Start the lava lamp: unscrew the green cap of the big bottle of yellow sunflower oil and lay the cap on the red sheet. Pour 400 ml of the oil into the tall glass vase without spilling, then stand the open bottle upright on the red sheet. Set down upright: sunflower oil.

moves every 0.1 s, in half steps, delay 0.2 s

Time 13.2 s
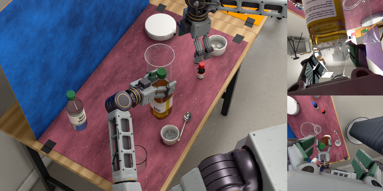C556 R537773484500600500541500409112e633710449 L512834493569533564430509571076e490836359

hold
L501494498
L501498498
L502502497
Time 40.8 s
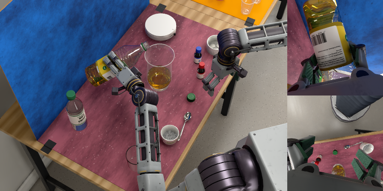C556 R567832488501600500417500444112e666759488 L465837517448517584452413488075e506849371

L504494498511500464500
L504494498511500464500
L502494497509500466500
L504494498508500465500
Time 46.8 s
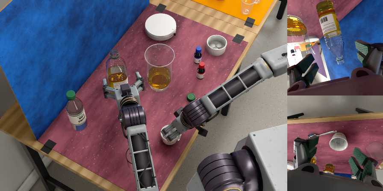C556 R525859456476593529423500436098e627770476 L473832492476535591403500475112e511849350

hold
hold
hold
hold
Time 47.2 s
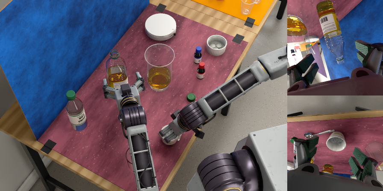C556 R523861456476593529423500436098e624772474 L473832492476534591403500475112e511849350

hold
L503498499
R502498501
hold
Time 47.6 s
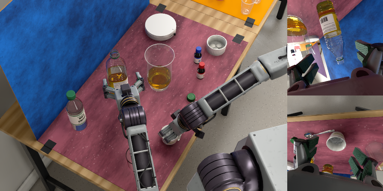C556 R523861456476593529423500436098e624772474 L473832492476534591403500475112e511849350

hold
hold
R501506498500500500496
R497516501
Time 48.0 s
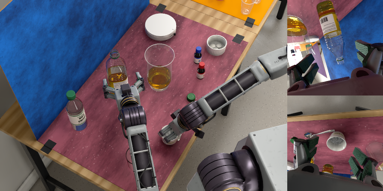C556 R523861456476593529423500436098e624772474 L473832492476535591403500475112e511849350

R492532505
R489544507
R489550510
R490546513e489544488
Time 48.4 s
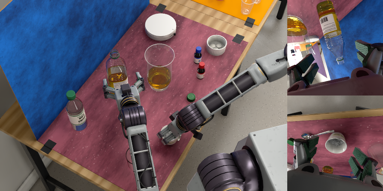C556 R521867457476593528423500436098e623774473 L473832492476534591403500475112e511849350

R492534509e500548493
R497520505e499536494
R501508503e499518497
Re501512498
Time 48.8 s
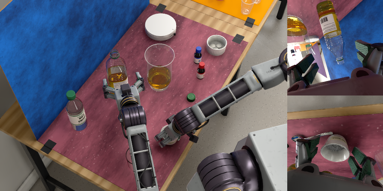C556 R519876459476593528423500436094e621783471 L473832492476535591403500475112e511849350

hold
R503496499500500500472
R503496499
hold
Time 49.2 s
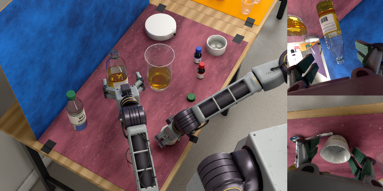C556 R519877460476593528423500436094e622785471 L473832492476534591403500475112e511849350

hold
hold
hold
R501496498500500500497
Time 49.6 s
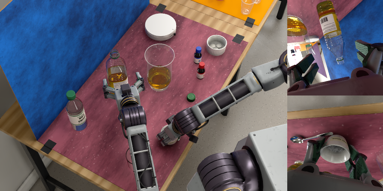C556 R519877460476593528423500436069e622785471 L473832492476535591403500475112e511849350

R501494498
R501490498
R498486499500494500500
R494484499500486500500
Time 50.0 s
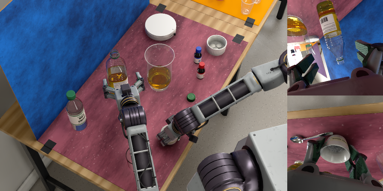C556 R519877460476593528423500436069e622785471 L473832492476534591403500475112e511849350

R488488500500476500500
R483492501502470501500
R479494503502464501500
R479494503500462500500
